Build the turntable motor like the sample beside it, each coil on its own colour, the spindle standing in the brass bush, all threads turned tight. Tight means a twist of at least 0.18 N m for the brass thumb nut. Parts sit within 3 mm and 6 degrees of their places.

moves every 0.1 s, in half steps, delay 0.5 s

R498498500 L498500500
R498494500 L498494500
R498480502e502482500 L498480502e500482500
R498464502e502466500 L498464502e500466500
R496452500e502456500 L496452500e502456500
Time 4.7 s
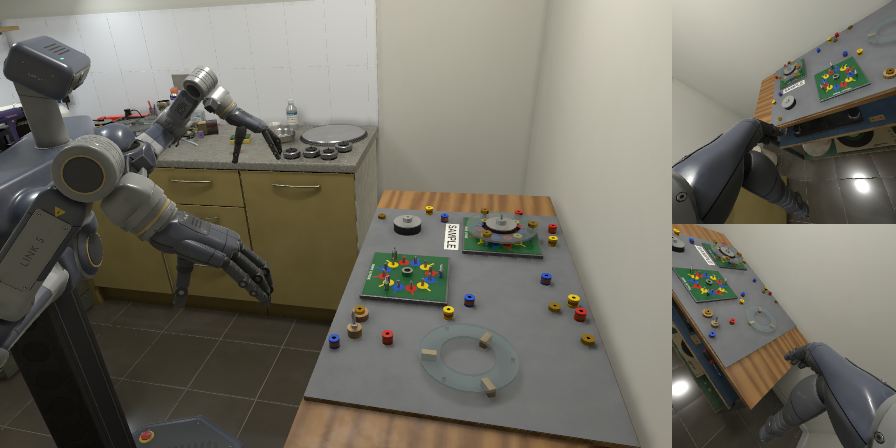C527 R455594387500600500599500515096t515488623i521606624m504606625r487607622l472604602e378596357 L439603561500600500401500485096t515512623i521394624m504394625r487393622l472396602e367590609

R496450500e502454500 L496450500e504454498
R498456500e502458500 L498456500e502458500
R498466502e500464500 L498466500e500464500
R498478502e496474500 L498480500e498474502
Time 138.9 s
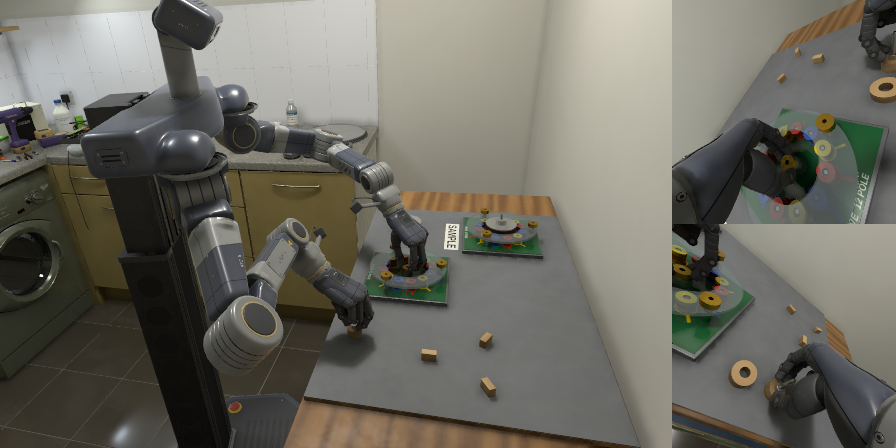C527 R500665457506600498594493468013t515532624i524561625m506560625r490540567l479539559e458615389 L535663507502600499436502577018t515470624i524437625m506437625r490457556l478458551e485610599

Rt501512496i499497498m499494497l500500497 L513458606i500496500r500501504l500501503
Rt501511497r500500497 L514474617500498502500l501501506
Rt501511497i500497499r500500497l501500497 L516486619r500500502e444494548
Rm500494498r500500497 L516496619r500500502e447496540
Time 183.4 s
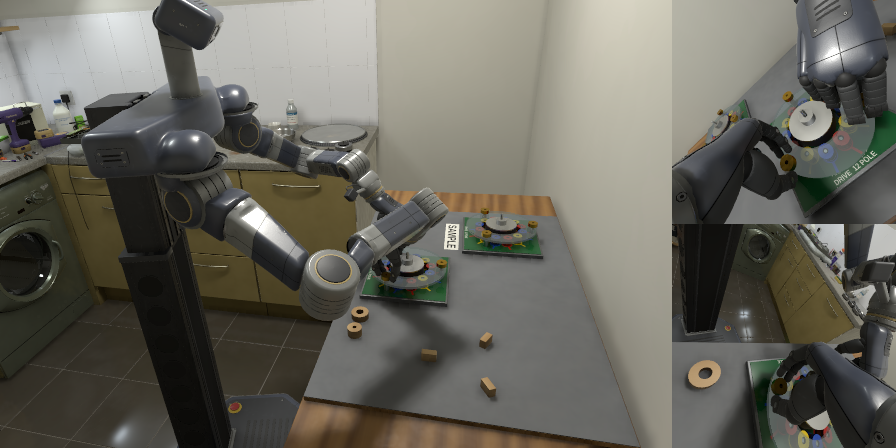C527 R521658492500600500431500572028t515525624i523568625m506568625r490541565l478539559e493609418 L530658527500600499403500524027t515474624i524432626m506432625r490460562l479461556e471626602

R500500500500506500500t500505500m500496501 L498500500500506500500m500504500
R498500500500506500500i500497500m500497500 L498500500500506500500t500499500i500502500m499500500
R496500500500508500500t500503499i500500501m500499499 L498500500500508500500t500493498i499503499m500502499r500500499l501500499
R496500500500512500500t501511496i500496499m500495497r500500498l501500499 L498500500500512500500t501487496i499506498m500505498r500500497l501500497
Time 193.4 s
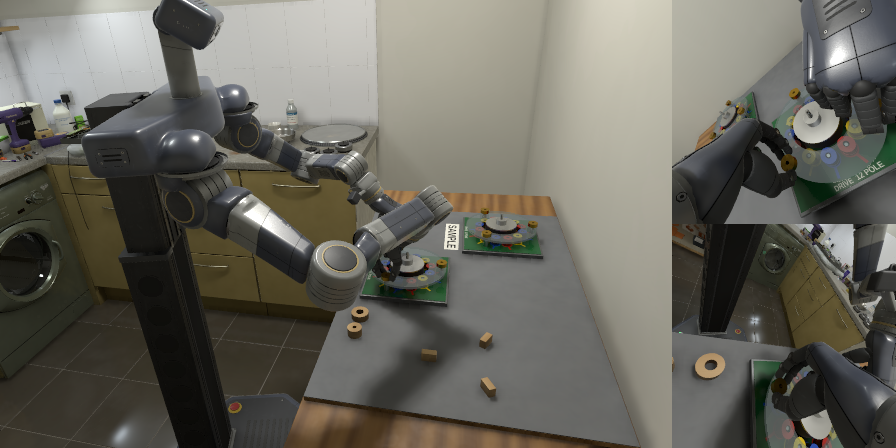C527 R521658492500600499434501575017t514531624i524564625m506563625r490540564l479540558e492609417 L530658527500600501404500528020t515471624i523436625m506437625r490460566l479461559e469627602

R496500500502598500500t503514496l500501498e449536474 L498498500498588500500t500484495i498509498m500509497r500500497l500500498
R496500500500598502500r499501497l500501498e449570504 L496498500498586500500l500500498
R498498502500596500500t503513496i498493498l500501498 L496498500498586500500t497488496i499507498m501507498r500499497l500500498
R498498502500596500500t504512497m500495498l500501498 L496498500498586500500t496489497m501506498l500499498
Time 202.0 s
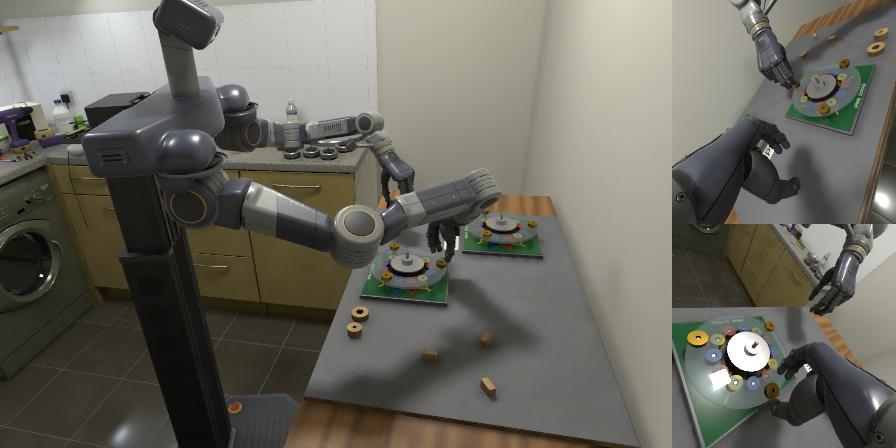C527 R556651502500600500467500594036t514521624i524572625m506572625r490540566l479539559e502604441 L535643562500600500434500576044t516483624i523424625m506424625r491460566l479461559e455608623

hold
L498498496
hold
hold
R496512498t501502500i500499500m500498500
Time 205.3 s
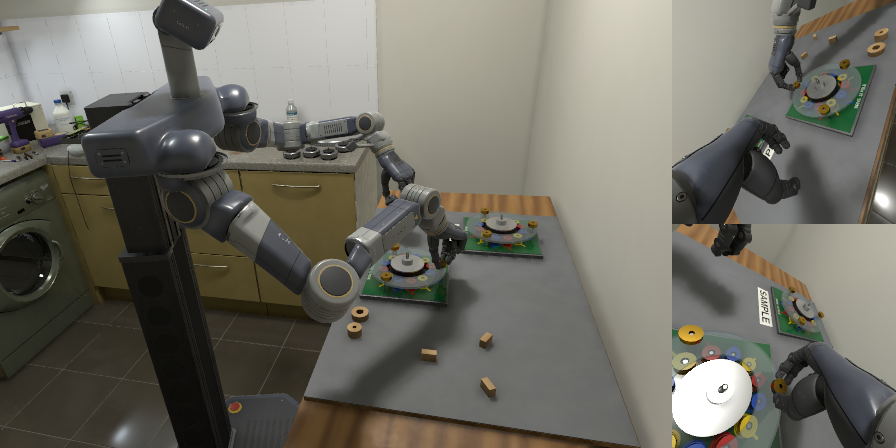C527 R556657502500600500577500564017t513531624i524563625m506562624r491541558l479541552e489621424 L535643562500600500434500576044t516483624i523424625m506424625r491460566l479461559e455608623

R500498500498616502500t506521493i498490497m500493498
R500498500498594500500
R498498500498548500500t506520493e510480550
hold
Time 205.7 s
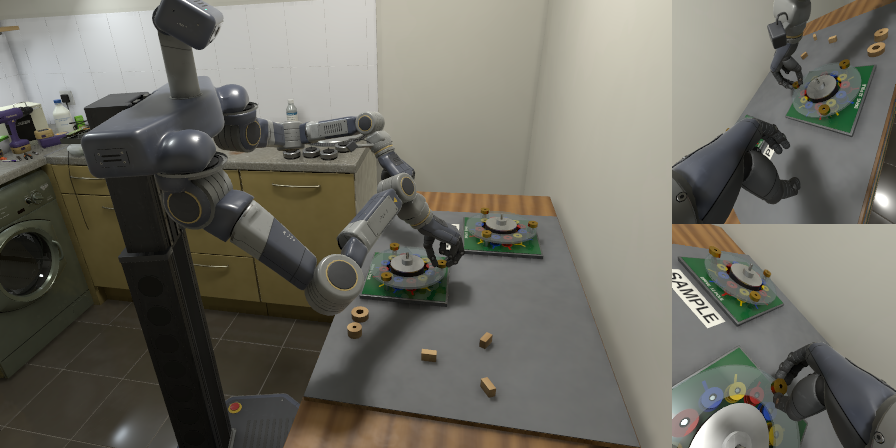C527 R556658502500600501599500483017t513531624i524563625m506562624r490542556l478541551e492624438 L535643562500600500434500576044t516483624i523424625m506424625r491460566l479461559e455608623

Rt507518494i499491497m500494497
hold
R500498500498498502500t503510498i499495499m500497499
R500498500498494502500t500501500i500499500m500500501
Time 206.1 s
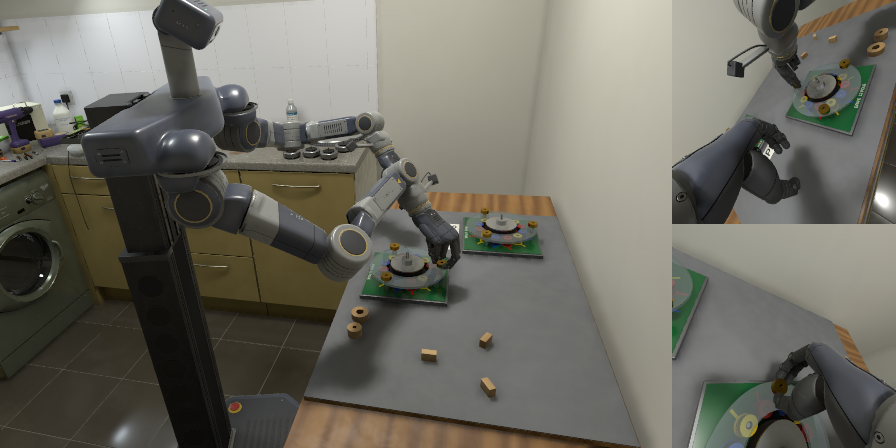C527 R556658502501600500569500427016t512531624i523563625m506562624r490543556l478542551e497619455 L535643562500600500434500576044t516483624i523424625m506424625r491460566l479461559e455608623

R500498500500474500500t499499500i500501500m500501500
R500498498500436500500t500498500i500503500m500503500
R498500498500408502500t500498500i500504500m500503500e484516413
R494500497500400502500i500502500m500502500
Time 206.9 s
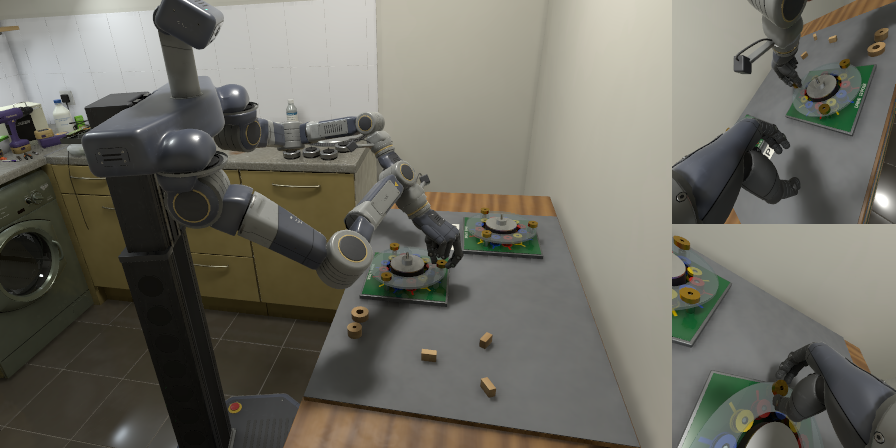C527 R557657502501600500593499463023t513527624i524566625m506566625r490543556l478542551e495621443 L535643562500600500434500575044t516483624i523424625m506424625r491460566l479461559e455608623

R498498496500408500500t502499501r500496505l500498505
R498498496500410500500r500499506
R500498498500412502500l501499504e521470507
R500498498500412502500m500501500r500501503l501500503
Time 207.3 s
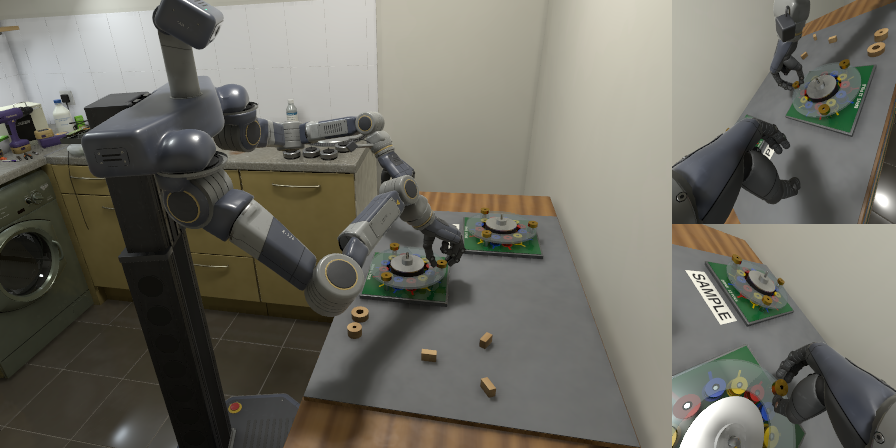C527 R556658502500600500596500528025t513527624i524567625m506567625r490543556l478542551e491622430 L535643562500600500434500576044t516483624i523424625m506424625r491460566l479461559e455608623

R498498498502410500500r500500502
R498498500502408500500r500500502l500500502
R498500500500410500500
R496498502500428500500r500500501
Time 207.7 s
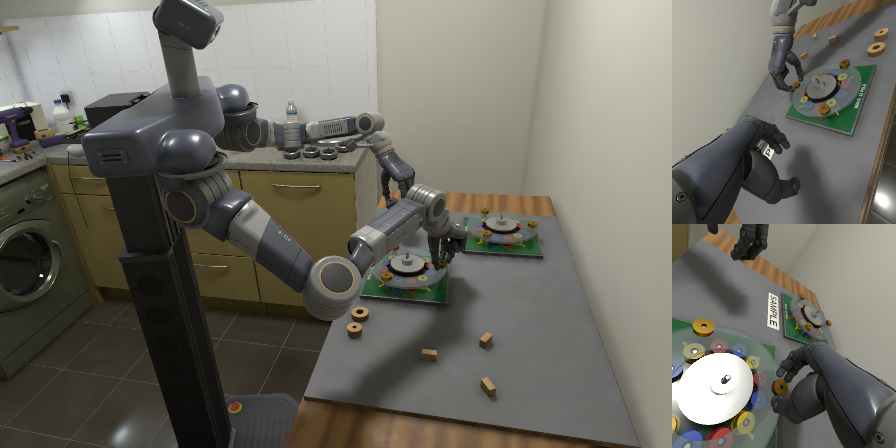C527 R556658502500600499549501587027t514525624i524568625m506567625r490540563l478539557e491617424 L535643562500600500434500575044t516483624i523424625m506424625r491460566l479461559e455608623

R496496500500464498500i500501500
hold
R497500496500500500500
hold
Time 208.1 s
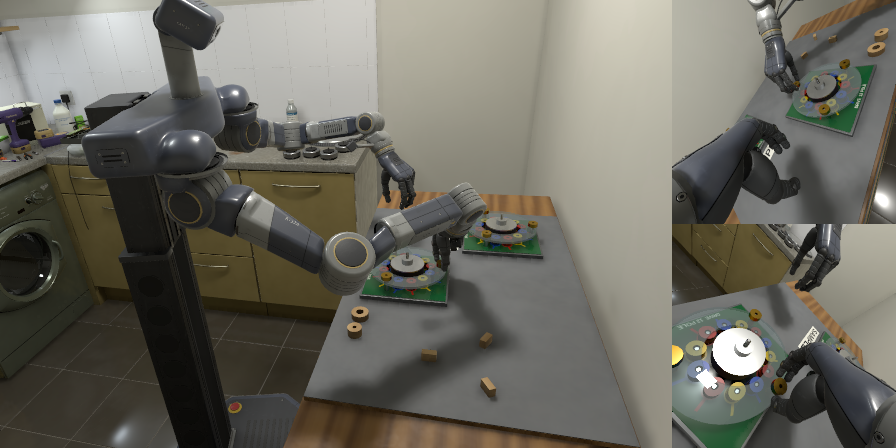C527 R556658502500600500483500599027t514525624i524568625m506568625r490540565l478539559e499610437 L535643562500600500434500576044t516483624i523424625m506424625r491460566l479461559e455608623

hold
R498498498500504500500t500506500i500496500m500496500e500494496
R498498498500506500500
R498498496500506498500i500496500
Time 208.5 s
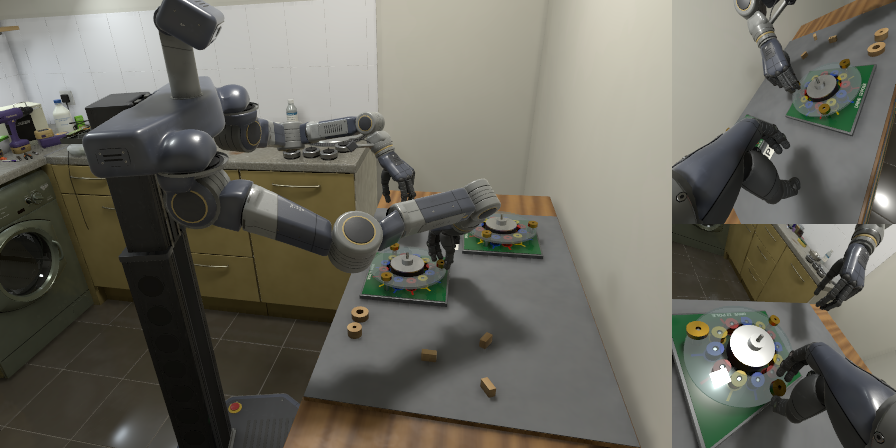C527 R556657502500600500467500594028t515525624i524569625m506568625r490540566l478539559e501607442 L535643562500600500434500576044t516483624i523424625m506424625r491460566l479461559e455608623

R496500498500508500500t500502499i499500500m500501500
R496500498500512500500t501509497i499497499m500498499r500500499l501500499
R498500498500522500500t502513496i499495498m500496498r500500497l501500497
R498500498500552500500t502510498i500496499m500497499
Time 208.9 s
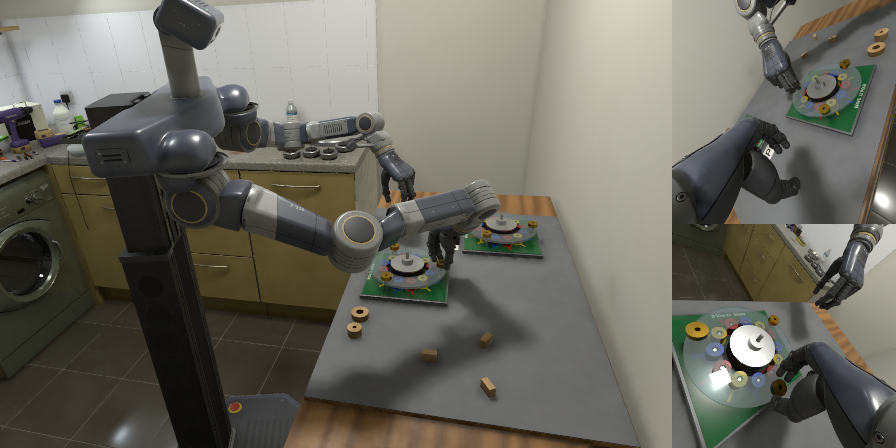C527 R556657502500600500469500595024t515527625i524567625m506566625r490540566l478539559e501607442 L535643562500600500434500576044t516483624i523424625m506424625r491460566l479461559e455608623

R496498500500582498500t502511497i500495499m500497499r500500497l501500497e464536427
R496498500500594498500t502513496i499494498m500497499r500500497l501501498
R496500502502592500500t502515496i499492498m500495499l501501498e464542463
R498498502502592500500t503517495i498491497m500494498r500500497l500500498e464558494
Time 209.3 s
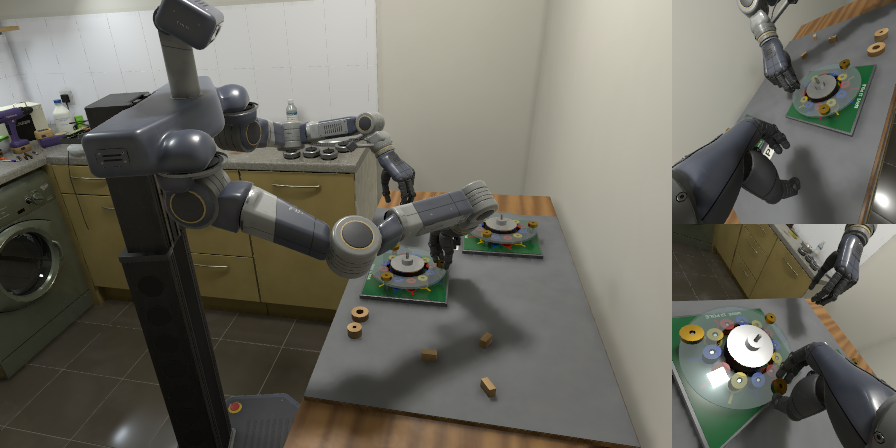C527 R556658502500600500477500597020t514530624i523565625m506565624r490540565l479539559e500608439 L535643562500600500434500576044t516483624i523424625m506424625r491460566l479461559e455608623

R498498502502592500500t504519493i498490497m500493497l500500498
R498498502500592500500t504520493i498490497m500493497r500501497l500500498
R500498502500596500500l500501498
R500498502500600500500r500501498
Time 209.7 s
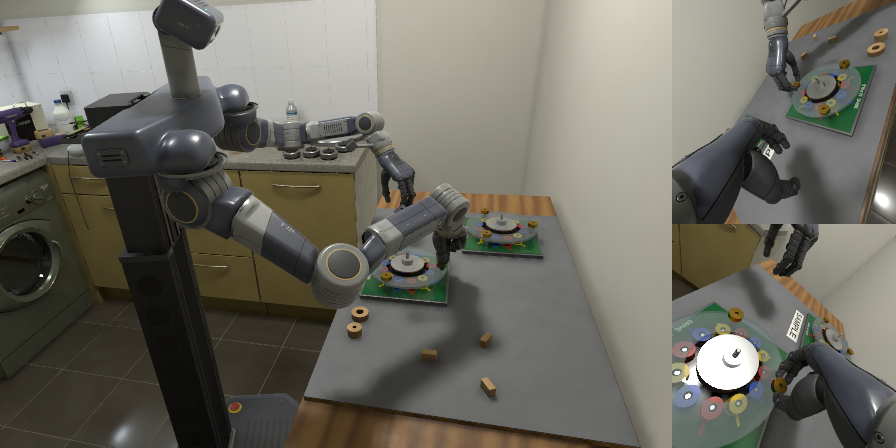C527 R556658501500600499544501590017t514532624i524565625m506563624r490540561l479540555e492618424 L535643562500600500434500576044t516483624i523424625m506424625r491460566l479461559e455608623

R500498500500606500500t505520493r499501498l500501499
R500498500498612500500e528490586
R500498500498614500500e535472597
R502498498498614500500r500502499l500501499
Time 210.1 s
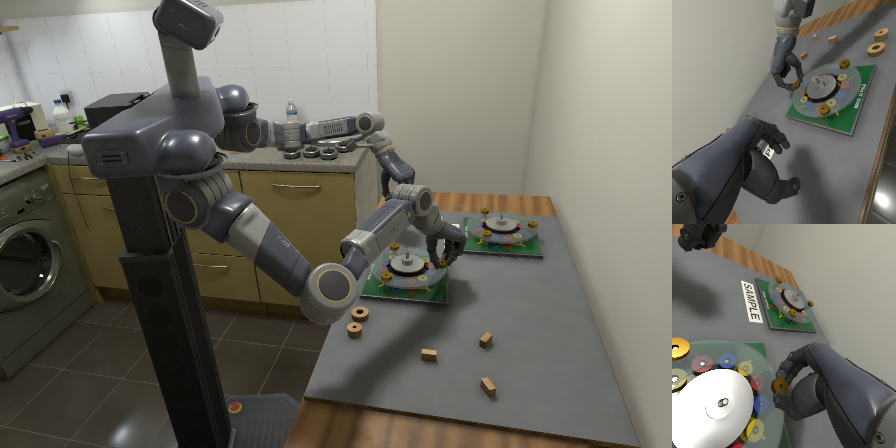C527 R556658502500600500592500540017t513532624i524564625m506563624r490541558l479540553e488625428 L535643562500600500434500576044t516483624i523424625m506424625r491460566l479461559e455608623

R500498498498590500500e522468587
R498498498498544500500
R500498498500512502500
Rt507521492
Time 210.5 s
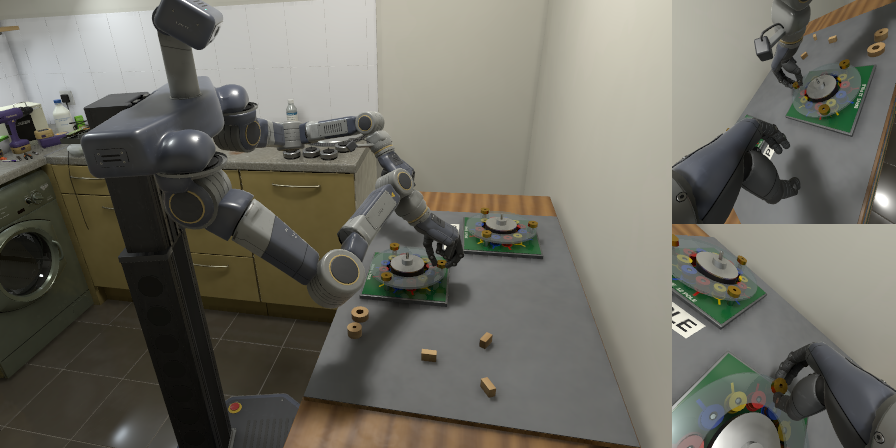C527 R556658502500600501592500460017t513531624i524564625m506563624r490542556l478541552e493624445 L535643562500600500434500576044t516483624i523424625m506424625r491460566l479461559e455608623

hold
R500498498500498500500t503511497i499495499m500497499
R500498498500494500500t499500500i500499500m500499500
R500498496500470502500t499498500i500501500m500502500
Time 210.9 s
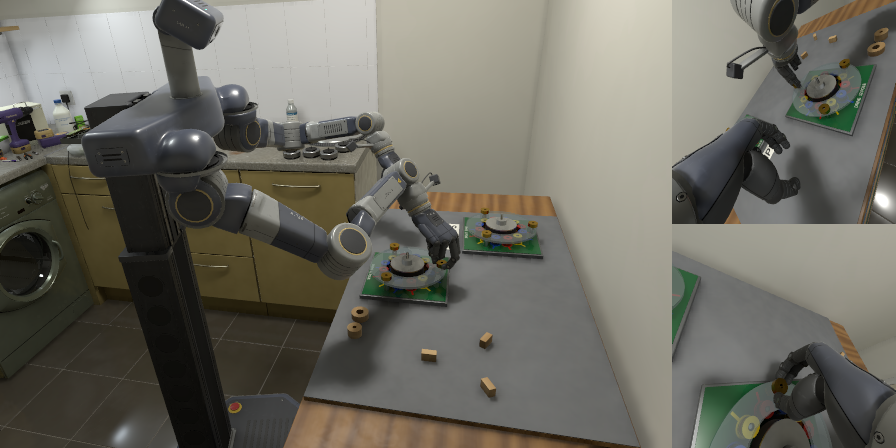C527 R556658502501600500568500427017t512531624i524563625m506563624r490543556l478542551e496620456 L535643562500600500434500575044t516483624i523424625m506424625r491460566l479461559e455608623

R500498496498432502500t500498500i500503500m500503500
R498498498498406502500t501499500m500503500e482518413
R495500495500400502500i500501500
R495500495500400502500m500500499e476508417
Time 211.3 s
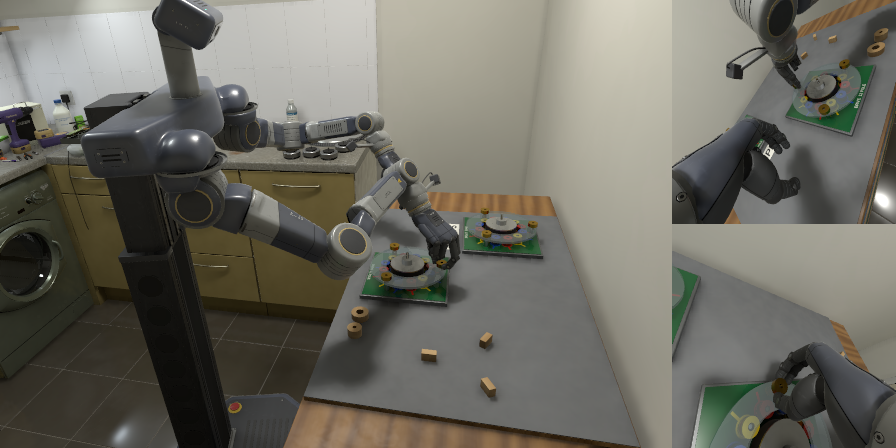C527 R556658502501600500570500428018t513530624i524564625m506563624r490543556l478542551e496620455 L535643562500600500434500576044t516483624i523424625m506424625r491460566l479461559e455608623

R497500496500398500500t499501499m500499500
R498500498500400500500t500499500i500501500m500500501r500499502l500499501
R498500498500406502500i500501500m500501501
R498500496500408502500t500499500e503478472
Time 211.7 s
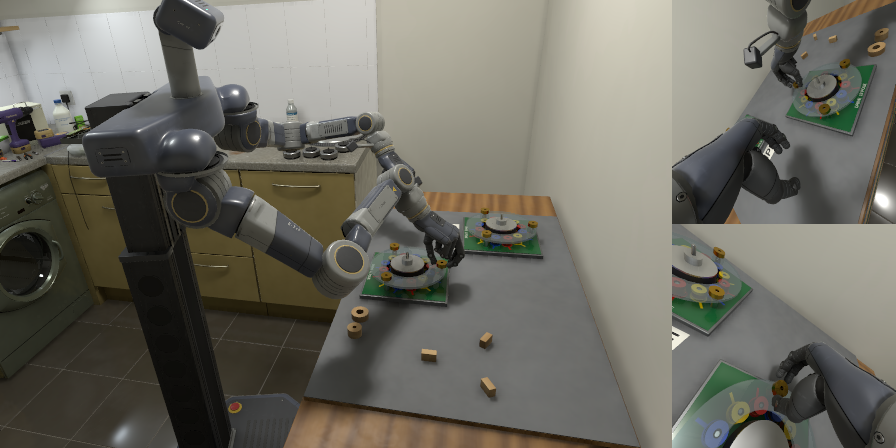C527 R557657502500600500596500473025t513527624i524566625m506566624r490543556l478542551e494623444 L535643562500600500434500575044t516483624i523424625m506424625r491460566l479461559e455608623

R498498498500408500500t501499500r500500502l500500501
R498498498502408500500i500501500m500501500r500500504l501498505
R498498498502406502500t502499500
R498498498500406500500m501501500r500500504l501499502
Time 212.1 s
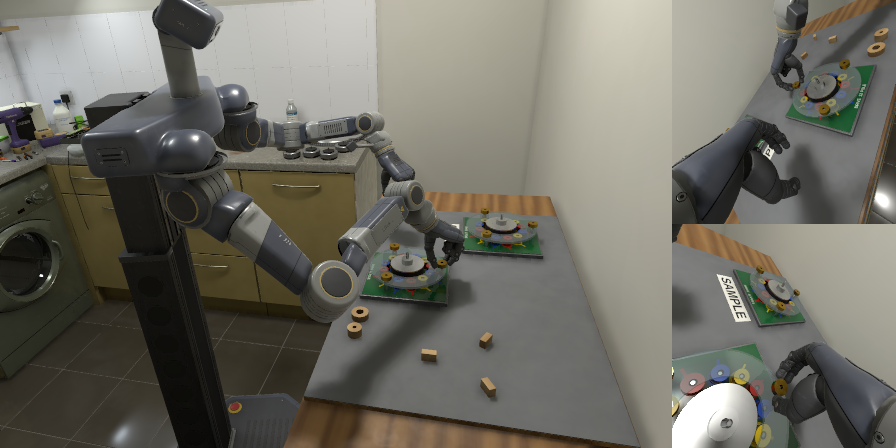C527 R556658502500600500589500546024t513527624i524566625m506566625r490543557l478542551e489624428 L535643562500600500434500576044t516483624i523424625m506424625r491460566l479461559e455608623

R498498500500408500500r500498504l500500502
R498500500500410500500r500498504l501499502
R498498500502438500500
R496496500502474500500l500500502
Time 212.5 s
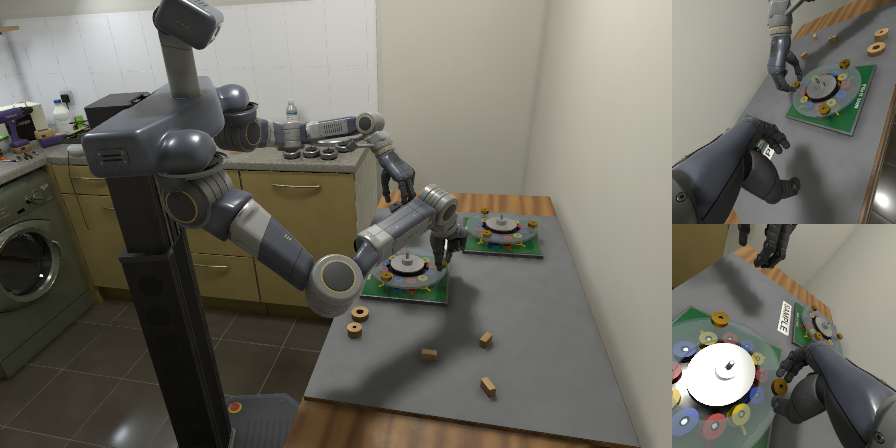C527 R556658501500600499530501595027t514526624i524567625m506567625r490542561l478539555e493618427 L535643562500600500434500576044t516483624i523424625m506424625r491460566l479461559e455608623

Rr500500501l500500501
hold
R498500496l500500501
hold
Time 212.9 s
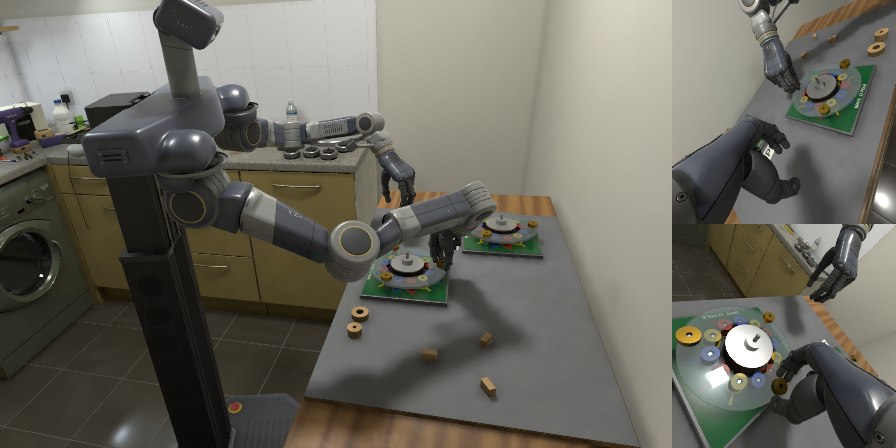C527 R556658502500600500470500595027t515525624i524568625m507568625r490540565l479538558e501609442 L535643562500600500434500576044t516483624i523424625m506424625r491460566l479461559e455608623

R498500500500502498500t500504500i500497500m500496500
R498498498500504498500
R497498496500506500500i500496500
R496498498500508500500t500499500i500501500m500501500
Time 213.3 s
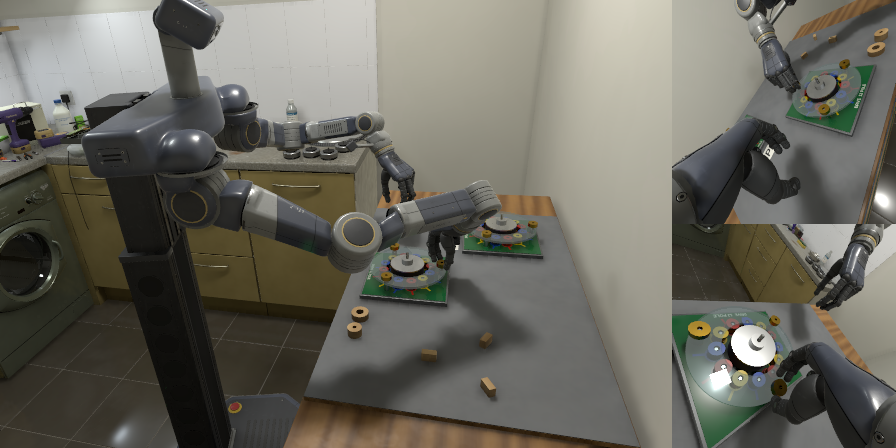C527 R556657502500600500467500594027t515525624i524568625m507568625r490540566l479538559e501608443 L535643562500600500434500576044t516483624i523424625m506424625r491460566l479461559e455608623

R496500498498508500500t501508498i499497499m499497499r500500498l501501499
R496500498498512500500t502517495i499494498m499493497r500500497l501501497e497500488
R498500498500526500500t502522493i499490497m499489496
R498498498500558498500r500500497l501500497
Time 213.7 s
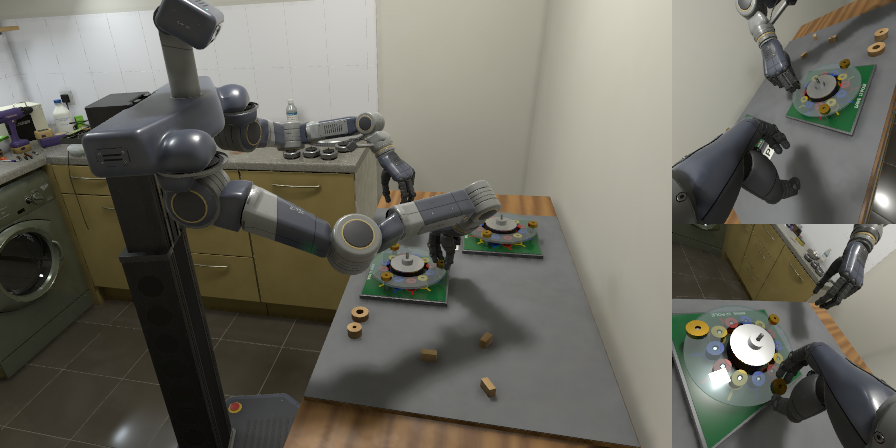C527 R556658502500600500470500595022t515528624i524565625m507565625r490540566l478539560e500609442 L535643562500600500434500576044t516483624i523424625m506424625r491460566l479461559e455608623

R498498498500586498500r500500497
R496500500502596498500i498491498l500500498
R496500500502596500500r500500497l500500498e458558477
R498498500502596500500l500500498e463558504
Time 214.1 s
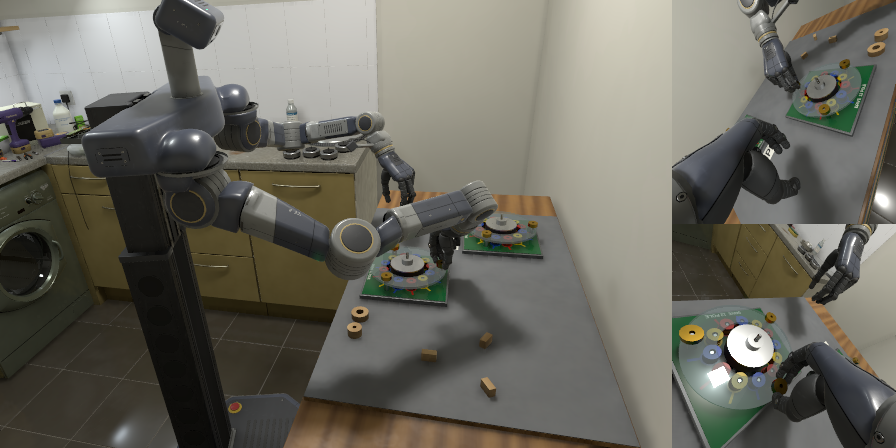C527 R556658502500600499482501598018t515531623i524563624m506564624r490540564l479540557e499611438 L535643562500600500434500576044t516483624i523424625m506424625r491460566l479461559e455608623

R500498500500596500500
R500500500500596500500r500501497l500501498
R500500500500600500500
R500500500500602500500
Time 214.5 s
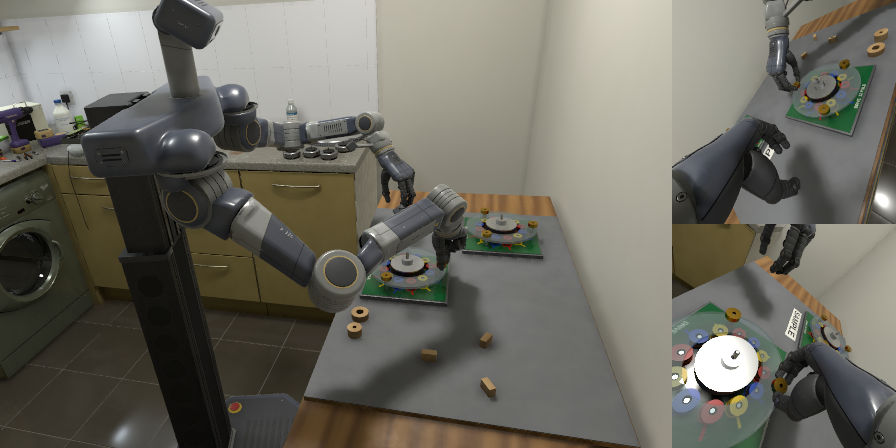C527 R556658501501600499548500588016t514532623i524563625m505563624r490540561l479540555e490622427 L534643562500600500434500576044t516483624i523424625m506424625r491460566l479461559e455608623

R500500500500608500500e526494572
R500500498498614500500t504519494i498491497r499501499l500501499
R502498498498614500500
R500498498498610500500e528464602
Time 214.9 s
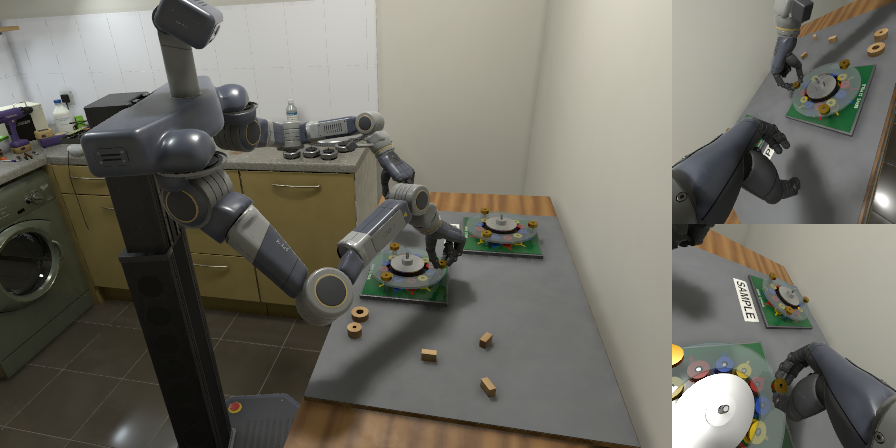C527 R556658502500600500594500533016t514531623i524563625m505562624r490541557l479540552e486629432 L534643562500600500434500576044t516483624i523424625m506424625r491460566l479461559e455608623

R498498498498572500500i498493497m501493497r500502499
R498498498498528502500
R498498496500506502500t505518494i498493498
hold
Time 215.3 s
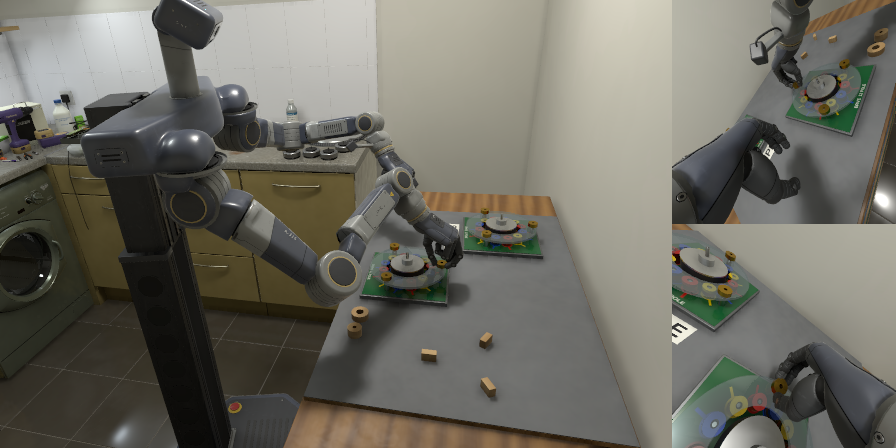C527 R556658502501600501588500452016t514530624i524562625m505562624r490542556l478541551e492627449 L535643562500600500434500576044t516483624i523424625m506424625r491460566l479461559e455608623

Rt504516495i499494498m500494498
R500498498500496502500t501506498i500497499m500498499
R500498498500486502500t499499500i500500499m500501500
R500498498498454502500t500498500i500502500m500502500
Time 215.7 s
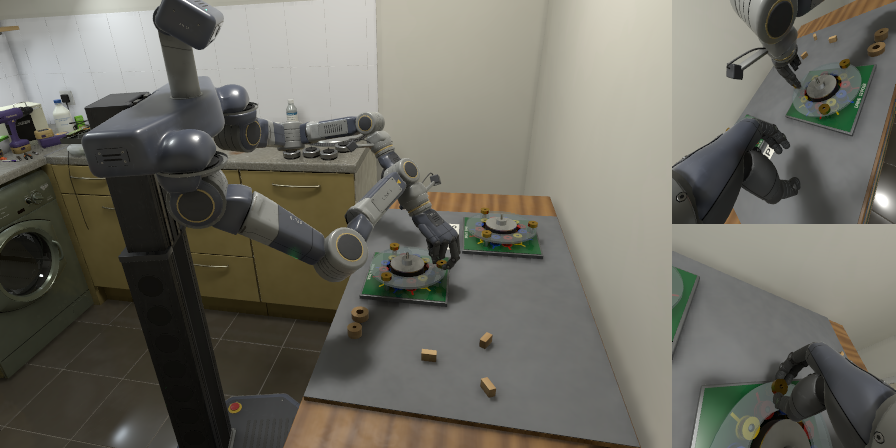C527 R556658502501600500568499427017t513530624i523562624m506562624r490543556l478541551e494623458 L535643562500600500434500576044t516483624i523424625m506424625r491460566l479461559e455608623

R498500498498420502500t500498500i500504500m500503500
R497500496500404502500i500503501e478522413
R495500495500400502500i500501500
R495500495500398500500
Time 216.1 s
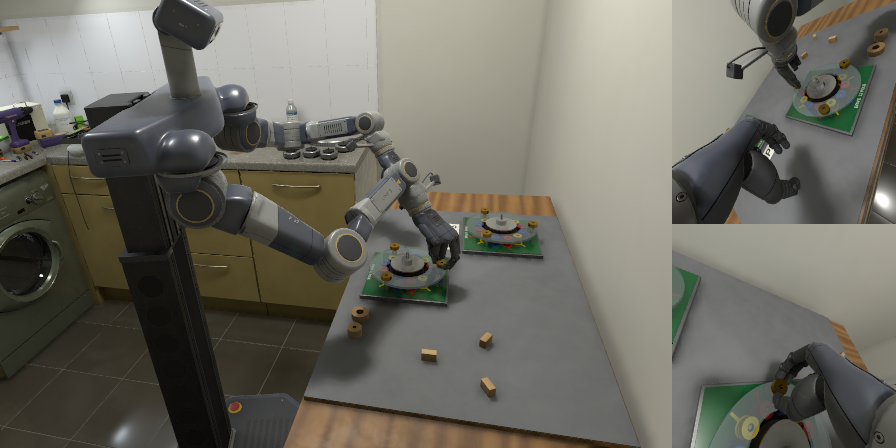C527 R556658502501600500570500429018t513529624i524562625m506563625r490543556l478541551e494624458 L535643562500600500434500576044t516483624i523424625m506424625r491460566l479461559e455608623

R496500498500398500500t500499500m500501500r500499501l500500501e482500433
R498500500500400502500i500501500r500498504l500500503
R498500498500404502500t501499500i500502500m500501500r500499503l500499503
R498500498500404500500i500502501m500501501r500498507l501498506
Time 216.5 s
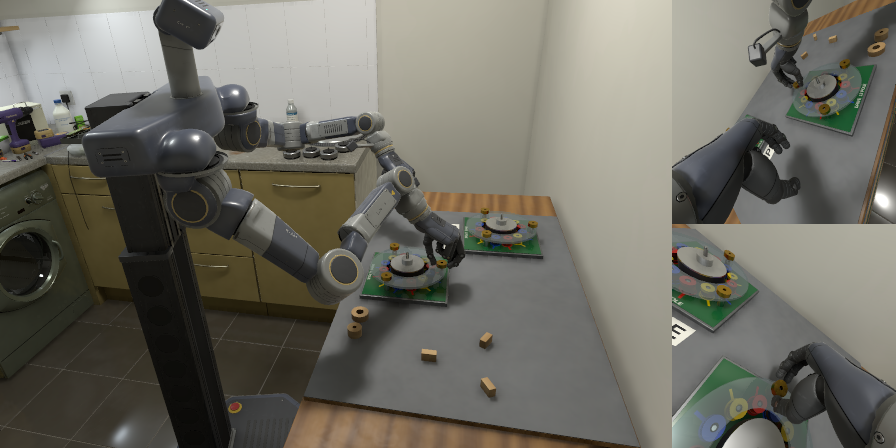C527 R556658502500600500599500490025t513526624i524566625m506566625r490543556l478541551e489629440 L535643562500600500434500576044t516483624i523424625m506424625r491460566l479461559e455608623

R498498498500404500500i500502501r500499505
R498498498502402502500r500500504l500500503
R498498498502400502500r500500502l500500502
R498498500502404500500r500500502
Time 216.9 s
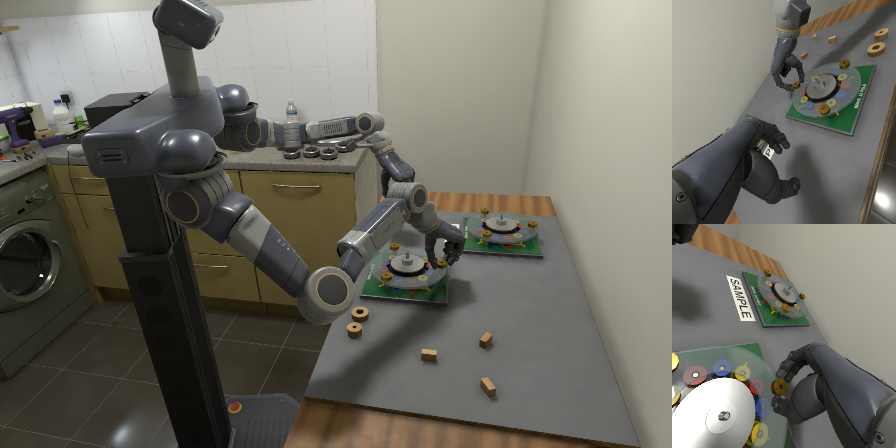C527 R556658502500600499580500560026t514526624i524566624m506567625r490542559l478541553e487627428 L535643562500600500434500576044t516483624i523424625m506424625r491460566l479461559e455608623

R498498500500408500500t501500501
R498496500500428500500
R498496500500464500500r500499501l501500501
R496498498
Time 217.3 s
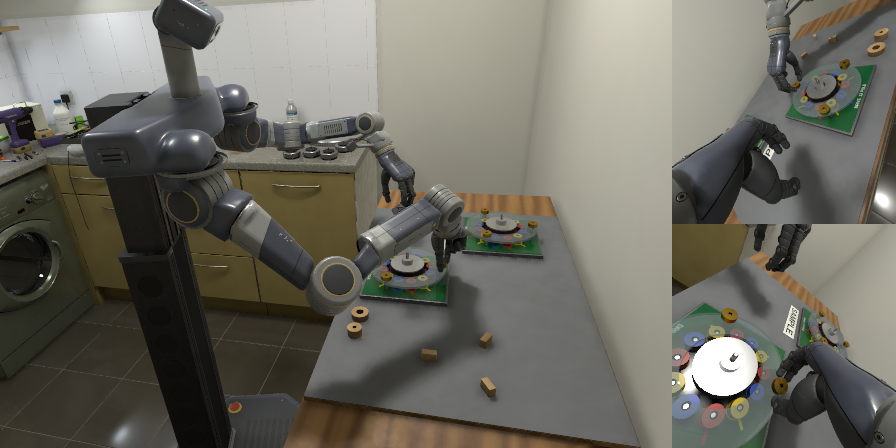C527 R556658501500600499527501596027t514526624i524568625m506568626r490541564l478540558e491622429 L535643562500600500434500576044t516483624i523424625m506424625r491460566l479461559e455608623

hold
hold
hold
hold
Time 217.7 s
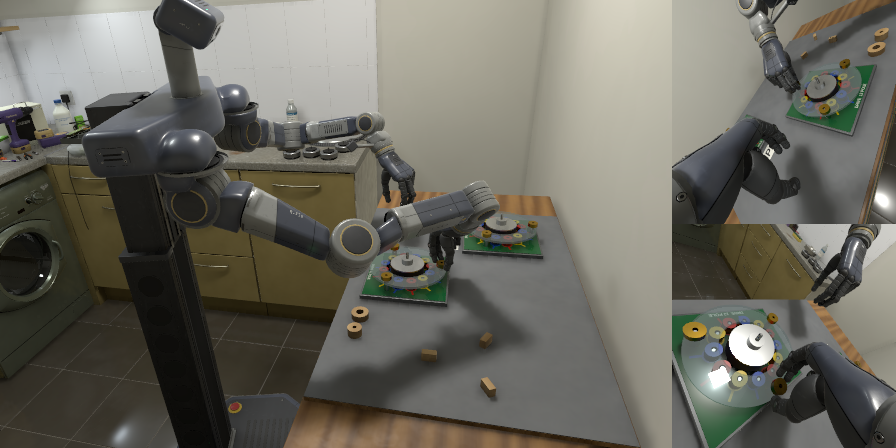C527 R556658502500600500468500595027t515525625i524568625m506568626r490541565l478539559e500610444 L535643562500600500434500576044t516483624i523424625m506424625r491460566l479461559e455608623

R498500498
hold
hold
R498498498502502500500t500505500i500497500m500496500
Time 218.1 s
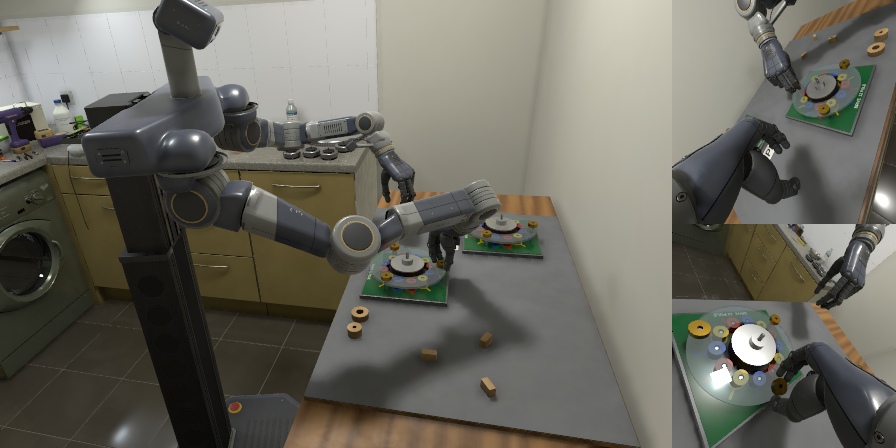C527 R556658501500600499468501595027t515526625i524568625m506568626r490540566l479539560e500610444 L535643562500600500434500576044t516483624i523424625m506424625r491460566l479461559e455608623

R496498498502506500500t500506500i500495500m500495500
R496498498500508500500t500503500i500497500m500498500
R496498498500508498500t500507498i500497499m500497498r500500499l500500499
R496500498500512498500t501513496i499495498m500494497r500500497l500500497
R496500500500522500500t502516495i499493498m500492497e492510479
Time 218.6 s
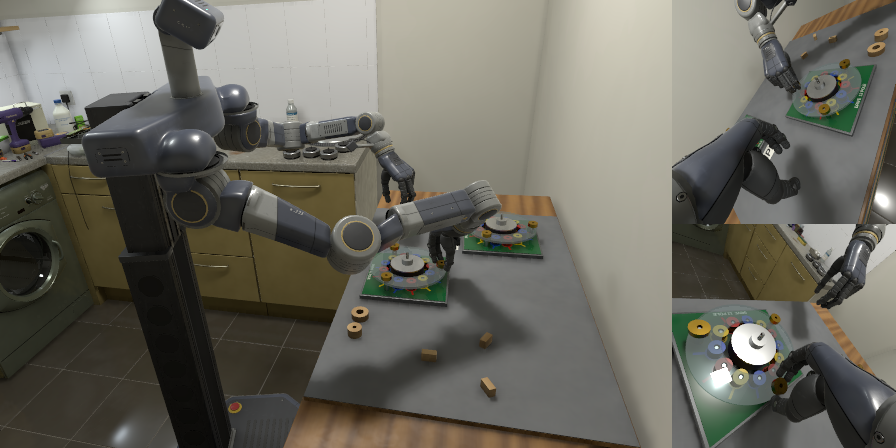C527 R556658501500600499468501595027t515526625i524568625m506568626r490540566l479539560e500610444 L535643562500600500434500576044t516483624i523424625m506424625r491460566l479461559e455608623

R498498498500552500500t503519494i499492498m499491497r500500497
R498498498500582500500t503521492i498491497m499490496r500500497l501501498
R496498500502594500500t502520493i498491497l501501498e453562454
R498498500502596500500t502520493i498490497m500490496r500500497l501501498
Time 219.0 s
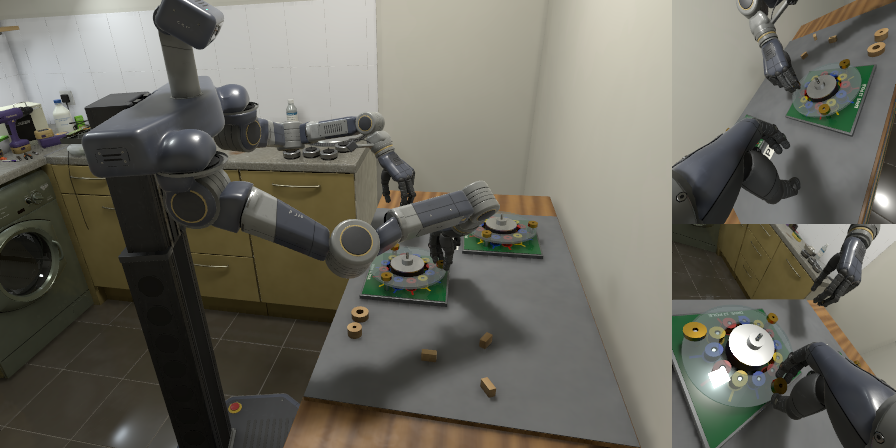C527 R556658501501600500474500597020t515530625i524565625m506565625r490540566l479539559e499612441 L535643562500600500434500576044t516483624i523424625m506424625r491460566l479461559e455608623

R498498500502596500500t502521493i499489497m500489496r500500497l500500498
R498498500500594498500
R500498500500596500500t502521493i499490497m500490496r500501497l500500498
R500498500500600500500t502519494i498491498m499491497l500501498
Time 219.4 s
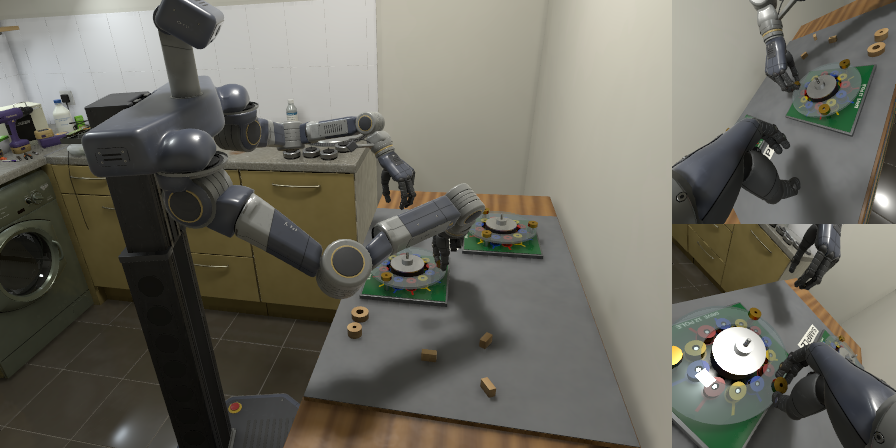C527 R556658501500600499511501599018t515531624i524564625m506564625r490540562l479540556e494618433 L535643562500600500434500576044t516483624i523424625m506424625r491460566l479461559e455608623

R500498498500606500500t502517495i498493498m499492497
R500498498500610500500t502515495i499494498m499493497r499501499l500501498
R502498498500614500500t502514496i499495498m500494498
R502498496498616500500t502513496m500495498r500502499e532470599
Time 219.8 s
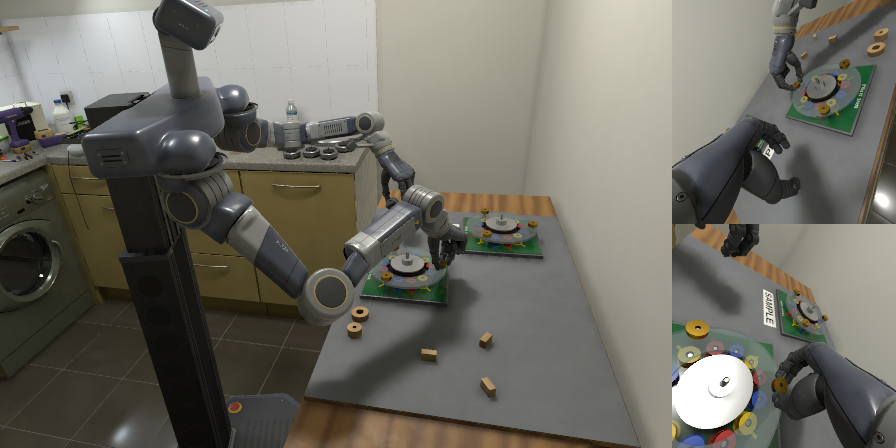C527 R556658501500600500579500561017t515531624i524563625m506563625r490540559l479540554e486629430 L535643562500600500434500576044t516483624i523424625m506424625r491460566l479461559e455608623

R500498496498612500500i499497499
R498496496498576500500t503516496i499496499r500502499
R498496496498532502500t503517495m500494498
Rt504518494i499495498m500493497
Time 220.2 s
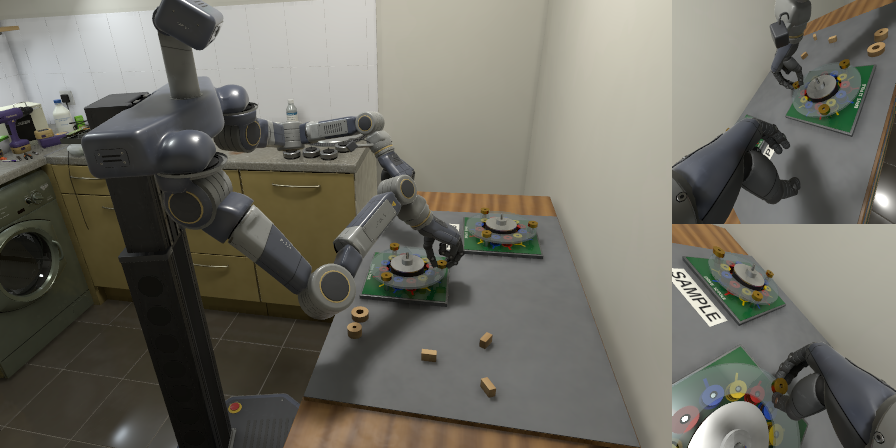C527 R556658502500600501599500485018t514530624i524563625m506563625r490541557l478542551e489630444 L535643562500600500434500576044t516483624i523424625m506424625r491460566l479461559e455608623

Rt504517495
Rt503514496i500496499m500494498
R498496496500496500500t500506499i500498500m500498500
R498496496500488500500t499499500i500501500m500501500
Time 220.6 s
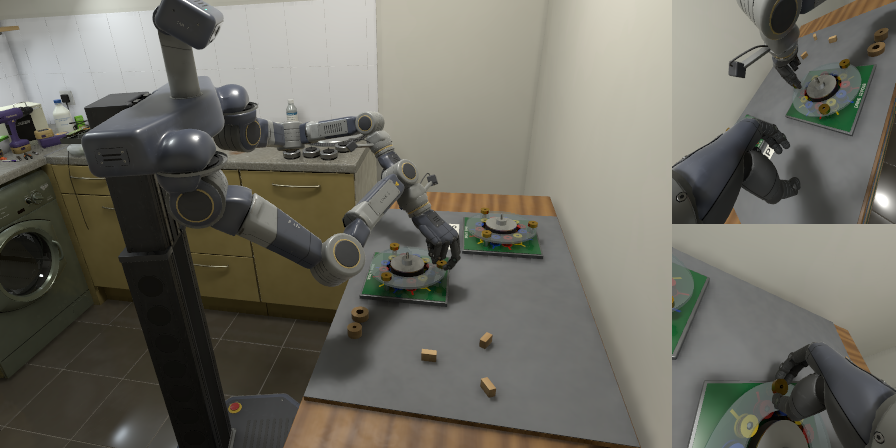C527 R556658502501600500569500428018t514530624i523563625m506563625r490543556l478542551e493625459 L535643562500600500434500575044t516483624i523424625m506424625r491460566l479461559e455608623

R501498494500458502500t499498500i500502500m500502500
R500500496500424502500t499498500i500503500m500503500e488520430
R497500496498404500500t500498499m500504500
R495500495498398500500
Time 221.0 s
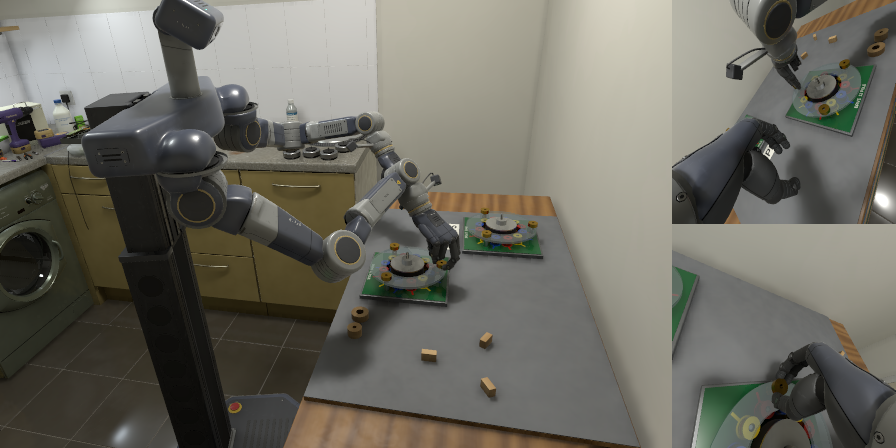C527 R556658502501600500568500427018t515530624i524563625m506563625r490543556l478542551e492625459 L535643562500600500434500576044t516483624i523424625m506424625r491460566l479461559e455608623

R496500498500398502500e477510425
R498500500500400502500i500501500r500498504l500499503
R498500498500400500500
R496500498500398500500i500502500r500498507l501498506
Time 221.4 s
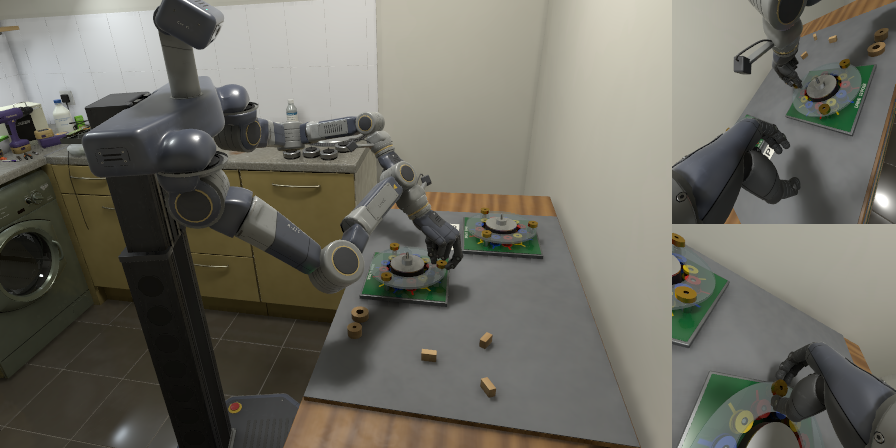C527 R557658502500600501587500452024t514526625i524565625m506565625r490543556l478542551e491628450 L535643562500600500434500576044t516483624i523424625m506424625r491460566l479461559e455608623

R498498498502400500500r500500504l500499503
R498498498502402502500r500500504
R498498496502402502500l500500502
R500498498502400500500r500500502
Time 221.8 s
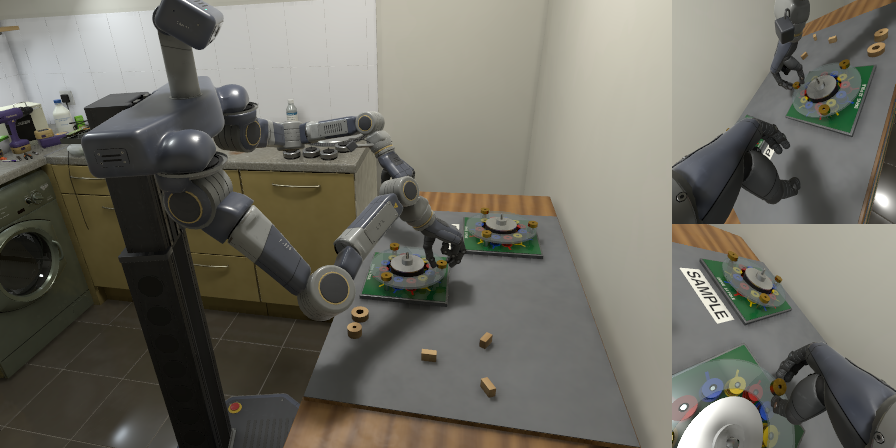C527 R556658502500600499594500534027t514525624i524567625m506568625r490542558l478541552e485630432 L535643562500600500434500576044t516483624i523424625m506424625r491460566l479461559e455608623

R500498500502404500500r500500502
R498498500500408500500l500500502
R496496500500428498500r500499501
R496496500502464498500r500499501
